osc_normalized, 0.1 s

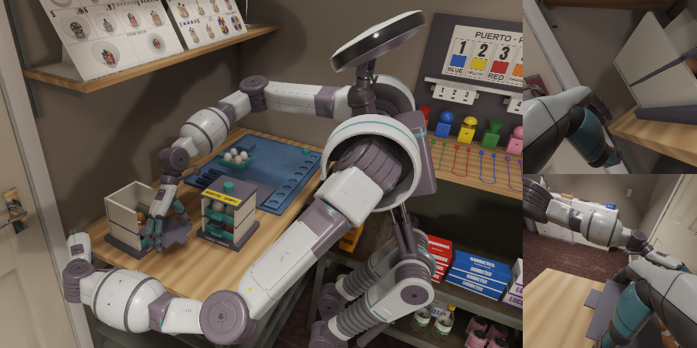R 623 189 90, -30 5 -95, 28 96 -4, 119, tips 21 -15 151, 30 131 152, 6 120 155. L 886 307 31, 43 -49 -76, -57 51 -64, 60, tips 21 -18 153, 30 -98 155, 6 -98 155. Base. Camera 94 1073 931, 23 -83 -51, -95 -29 5

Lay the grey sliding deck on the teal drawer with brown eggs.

[0.011, -0.004, -0.003, 0.000, 0.000, 0.000, -0.76, 0.000, 0.000, 0.000, 0.000, 0.000, 0.000, 0.000, 0.000, 0.000, 0.000, 0.000, 0.000, 0.000, 0.000, 0.000, -0.01, 0.000, 0.000, 0.000, 0.000, 0.000, 0.000, 0.000, 0.000, 0.000, 0.000, 0.000, 0.000]
